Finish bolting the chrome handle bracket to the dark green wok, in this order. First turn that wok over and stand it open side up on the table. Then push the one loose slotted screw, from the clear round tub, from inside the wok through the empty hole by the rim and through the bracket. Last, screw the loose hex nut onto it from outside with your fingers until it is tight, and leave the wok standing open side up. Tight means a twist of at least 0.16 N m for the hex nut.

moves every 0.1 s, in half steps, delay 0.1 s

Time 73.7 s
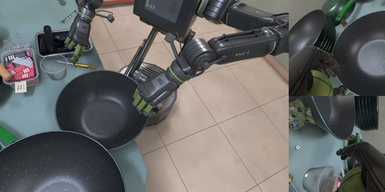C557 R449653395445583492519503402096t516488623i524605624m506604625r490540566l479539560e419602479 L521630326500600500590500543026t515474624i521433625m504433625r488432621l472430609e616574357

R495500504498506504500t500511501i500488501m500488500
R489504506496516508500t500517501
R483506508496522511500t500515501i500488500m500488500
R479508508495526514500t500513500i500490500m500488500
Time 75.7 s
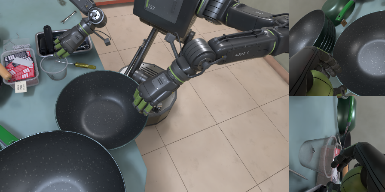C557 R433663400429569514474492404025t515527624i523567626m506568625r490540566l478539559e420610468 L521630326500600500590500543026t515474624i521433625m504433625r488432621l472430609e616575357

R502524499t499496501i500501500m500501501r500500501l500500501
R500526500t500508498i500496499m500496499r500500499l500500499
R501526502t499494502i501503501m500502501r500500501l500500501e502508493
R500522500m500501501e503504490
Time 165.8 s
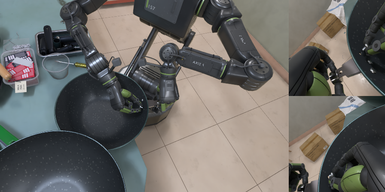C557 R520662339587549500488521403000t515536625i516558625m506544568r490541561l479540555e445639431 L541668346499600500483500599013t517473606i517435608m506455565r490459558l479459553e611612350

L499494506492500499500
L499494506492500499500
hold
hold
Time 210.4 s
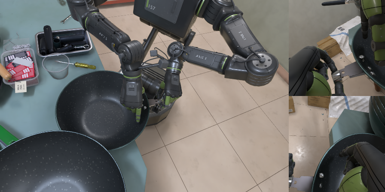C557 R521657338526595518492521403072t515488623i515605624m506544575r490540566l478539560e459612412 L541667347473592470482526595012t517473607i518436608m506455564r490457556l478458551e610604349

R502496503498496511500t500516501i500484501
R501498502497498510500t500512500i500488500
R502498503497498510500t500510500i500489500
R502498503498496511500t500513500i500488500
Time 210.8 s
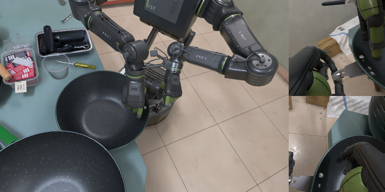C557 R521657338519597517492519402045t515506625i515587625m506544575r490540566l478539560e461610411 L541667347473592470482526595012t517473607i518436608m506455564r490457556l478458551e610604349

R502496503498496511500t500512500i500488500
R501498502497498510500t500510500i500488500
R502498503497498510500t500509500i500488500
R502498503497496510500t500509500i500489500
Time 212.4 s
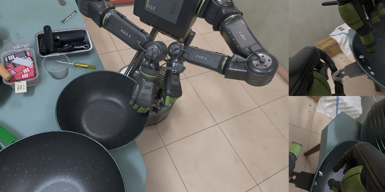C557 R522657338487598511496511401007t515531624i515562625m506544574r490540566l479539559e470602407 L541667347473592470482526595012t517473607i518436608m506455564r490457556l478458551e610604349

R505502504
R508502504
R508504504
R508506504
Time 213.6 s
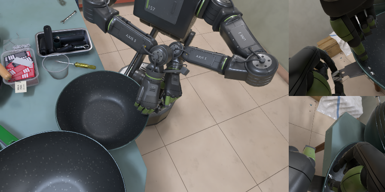C557 R526661338486598512496511401007t515531624i515562625m506544574r490540566l479539559e473607405 L541667347473592470482526595012t517473607i518436608m506455564r490457556l478458551e611604349

hold
Lt500497498l501500500
R498498504497498500500
R498498507492494499500
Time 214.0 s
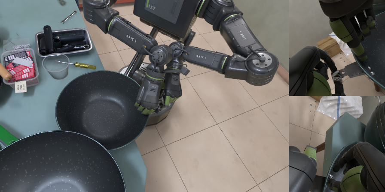C557 R527661338486598512496511401007t515531624i515562625m506544574r490540566l479539559e473607405 L541667347473592470482526595012t517472607i518436608m506455564r490457556l478458551e610603349

R498500511484492499500
R500502513483492498500
R499502508485492496500
R501504504489494498500
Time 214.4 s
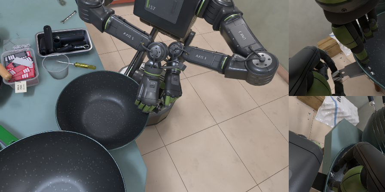C557 R527661340487599500502500400007t515531624i515562625m506544574r490540566l479539559e469608407 L541667347473592470482526595012t517472607i518436608m506455564r490457556l478458551e610603349

hold
R502500503
hold
Rt501501500
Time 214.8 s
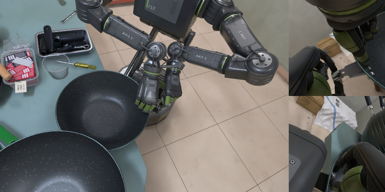C557 R527662340487599496503497400007t514531624i515562625m506544574r490540566l479539559e467609408 L541667347473592470482526595012t517472607i518436608m506455564r490457556l478458551e610603349

Rt502507499i501494499m500500498r500500499l500500499
Rt503512497i502489497m500500497r500500497l501500497
R500498500t502510497i501491497m500500497
Rt501504499i500496499m500500497r500500497l501501497
R501496502499500498500t501502500i500499500m500500497r500500497l501500497
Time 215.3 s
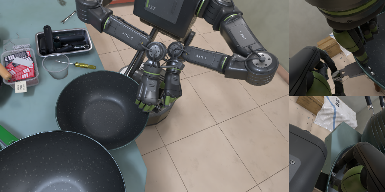C557 R527662339487599496503497400000t515536623i516558624m506544572r490540563l479539557e467609408 L541667347473592470482526595012t517472607i518436608m506455564r490457556l478458551e610603349

Rt501501500m500500497l500500498
Ri500499500m500500497r500501498l500501499
Rt501502500i500498500
Rm500500499
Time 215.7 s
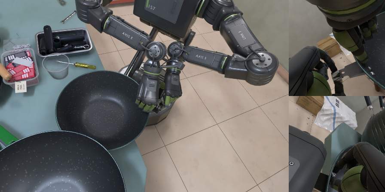C557 R527662339487599496503496400001t514535624i516559625m506544568r490540560l479540554e467610408 L541667347473592470482526595012t517472607i518436608m506455564r490457556l478458551e610603349

hold
Rt501504499i500497499m500500501
hold
Rt501503499r500500501l500500501
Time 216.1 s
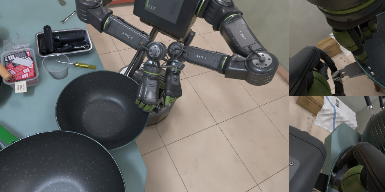C557 R527662339487599496503496400001t514535624i516558625m506544568r490541560l479540554e467610408 L541667347473592470482526595012t517472607i518436608m506455564r490457556l478458551e610603349

hold
hold
Rt500502500i500499500
Rt500501500i500501500r500500499l500500499
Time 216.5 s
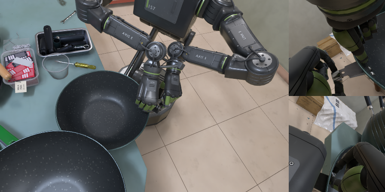C557 R527662339487599496503496400001t514535624i516558625m506544568r490541561l479540555e467610408 L541667347473592470482526595012t517472607i518436608m506455564r490457556l478458551e610603349

Rt500498500i500502500
R498498501
hold
R500496503
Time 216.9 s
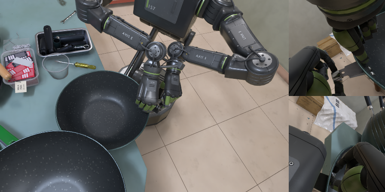C557 R527662339487599496503496400003t514534624i516560625m506544568r490541560l478540554e467610408 L541667347473592470482526595012t517472607i518436608m506455564r490457556l478458551e610603349

Li501505498
R501496502
hold
Ri499501500
hold
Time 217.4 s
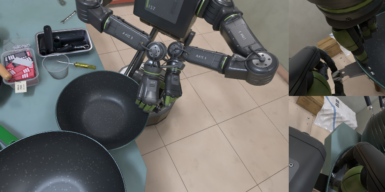C557 R527662339487599496503496400004t514533624i516560625m506544568r490541560l478540554e467609408 L541667347473592470482526595012t517472607i518435608m506455564r490457556l478458551e610603349

hold
R500498503t501504501i500497501m500499506r500499506l501499505
hold
Rt501505500i500495500
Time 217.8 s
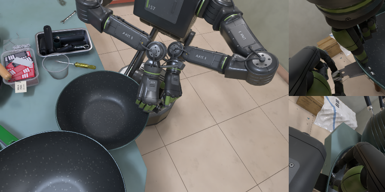C557 R527661339487599496503496400002t514535625i516560626m506543572r490540563l479540557e467609408 L541667347473592470482526595012t517472607i518435608m506455564r490457556l478458551e610603349

Rt502503499i501496499
Rt502504498i501495498m500500498r500501498l500500499
Rm500500497l500500498
Rt501504499r500500497l500500498
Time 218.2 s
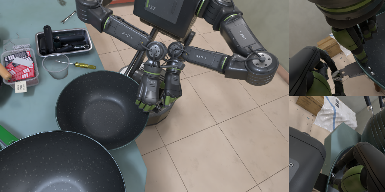C557 R527661339487599496503496400000t514535624i516558626m506543573r490540565l479539558e467609408 L541667347473592470482526595012t517472607i518435608m506455564r490457556l478458551e610603349

Rm500500497r500500498l500500498
hold
hold
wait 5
R500496503502502499500
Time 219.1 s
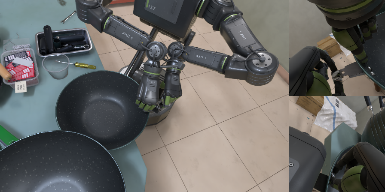C557 R527661339487599496503496400000t514535624i516558626m506543570r490540562l479539556e467609408 L541667347473592470482526595012t517472607i518435608m506455564r490457556l478458551e610603349

R497496500505502494500
R496494498509502488500
R494496499509504486500
R494496499508504484500
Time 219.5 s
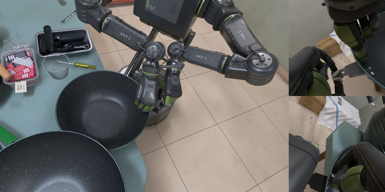C557 R527661339493600501502501400000t514536624i516558625m506543570r490540562l479539556e466610408 L541667347473592470482526595012t517472607i518435608m506455564r490457556l478458551e610603349

R497496500504502489500
R498498501
hold
hold
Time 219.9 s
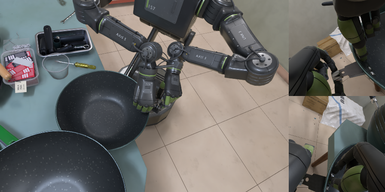C557 R527661339500600504500504400000t515536624i516557625m506543570r490540562l479539556e465611409 L541667347473592470482526595012t517472607i518435608m506455564r490457556l478458551e610603349

hold
R497498502498502491500
R492498503500502483500
R490500503501502474500
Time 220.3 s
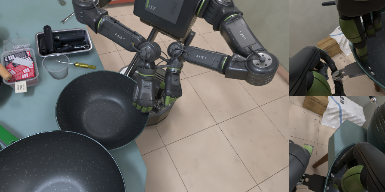C557 R527661339504600503500503400000t515536624i516557625m506543570r490540562l479539556e464612409 L541667347473592470482526595012t517472607i518435608m506455564r490457556l478458551e610603349

R491502504500502467500
R489504506501502464500e462530526
R488504504501502464500
R490504503501502464500
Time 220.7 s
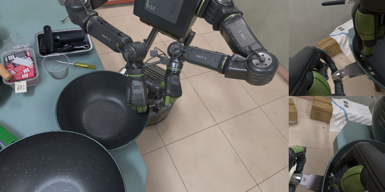C557 R525661339528596503499504400000t515536624i516558625m506543570r490540562l479539556e456618415 L541667347473592470482526595012t517472607i518435608m506455564r490457556l478458551e610603349

R490506503503502465500
R491508504505504464500
R492508503505504464500
R492508503503504465500
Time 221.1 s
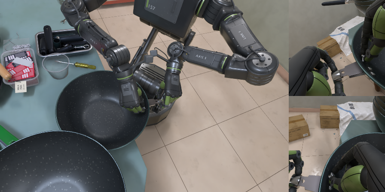C557 R524662339553584504498506400000t515536624i516558625m506543570r490540562l479539556e450626421 L541667347473592470482526595012t517472607i518435608m506455564r490457556l478458551e610603349

R494506502502506466500r499501499
R494504502503506470500
R494502502502504473500t500502501i500499501m500500505r500500504l500500504
R494502502503504480500
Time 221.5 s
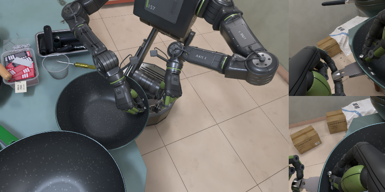C557 R523663339572569504497509400000t515539624i517554625m506543570r490541562l479539556e448635426 L541667347473592470482526595012t517472607i518435608m506455564r490457556l478458551e610603349

R497500502502502489500t500503501i500497501
Rt500503499i500498499
Rt500505498i501495498m500500498r500500498l500500498
Rt500505498m500500497r500500497
